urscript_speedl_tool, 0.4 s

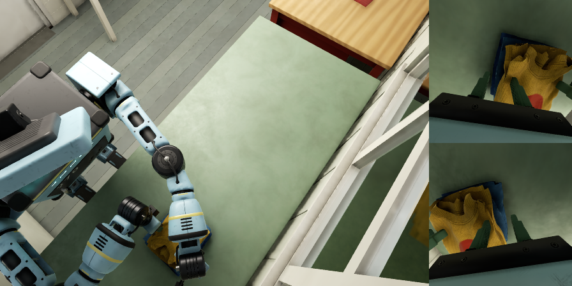R -253 1090 113, 10 99 -9, -75 13 65, 45. L -113 1092 0, -12 99 12, -74 -16 65, 45. Base. Camera 1180, -3 93 37, 100 3 0

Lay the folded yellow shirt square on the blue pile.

speedl(in_tool([0.003, 0.019, -0.006, -0.17, 0.00, 0.00]), a=5) # right
rq_move(151) # right
speedl(in_tool([-0.003, -0.021, -0.007, 0.17, 0.00, 0.00]), a=5) # left
rq_move(151) # left
set_base([0.000, 0.000, 0.000])
